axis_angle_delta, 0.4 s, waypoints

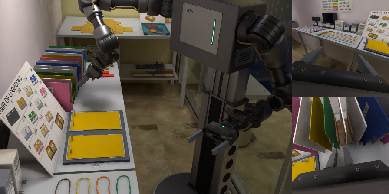R 478 -407 948, 55 -38 -74, -58 -82 -1, 20. L 360 289 951, 99 1 -17, -2 -98 -18, 110. Base. Camera 1116 895 1616, -56 -69 -46, -79 61 5

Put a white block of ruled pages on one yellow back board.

right position: -1.2 -2.1 0.0; rotation: -0.52 -0.65 -0.55 2.2
left position: 0.0 0.0 -0.2; rotation: -0.55 0.80 0.23 0.1
